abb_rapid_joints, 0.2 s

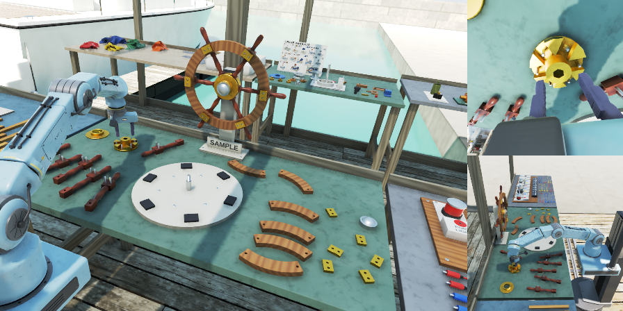R joints -17 64 1 45 -26 84 -48, 729 211 66, 0 0 -100, 67 -74 0, 48. Torso joints 525. Base. Camera -250 -608 651, 84 26 -48, 34 -94 8
MoveAbsJ [-17.1,64.4,1.2,44.7,-25.5,84.2,-48.2], vmax, fine, tool0;
g_MoveTo 48.0;
Set_torso [524.7];
Set_base [0.0,0.0,0.0];

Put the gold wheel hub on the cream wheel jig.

MoveAbsJ [-17.1,64.9,1.2,44.3,-25.4,83.9,-48.1], vmax, fine, tool0;
Set_base [0.0,0.1,0.0];
